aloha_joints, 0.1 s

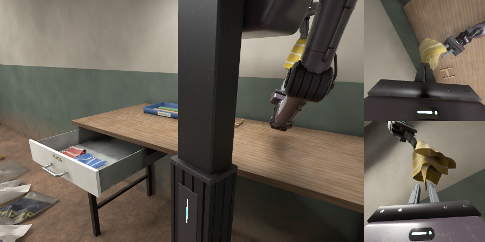R joints -4 -8 -28 60 1 73 15, 474 41 1095, 70 24 68, 58 -75 -33, 21. L joints 126 18 -111 98 -69 19 66, 517 23 1296, 25 -7 -97, -93 25 -26, 3. Torso joints 944. Base. Camera -515 -378 1202, 62 73 -28, 76 -65 0
[2.195, 0.309, -1.935, 1.713, -1.205, 0.326, 1.160, 0.03, -0.063, -0.140, -0.482, 1.050, 0.011, 1.271, 0.260, 0.19, 0.944, 0.000, 0.000, 0.000]

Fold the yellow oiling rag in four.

[2.195, 0.309, -1.935, 1.714, -1.205, 0.325, 1.161, 0.00, -0.052, -0.136, -0.522, 1.064, 0.128, 1.247, 0.350, 0.19, 0.944, 0.000, 0.000, 0.000]
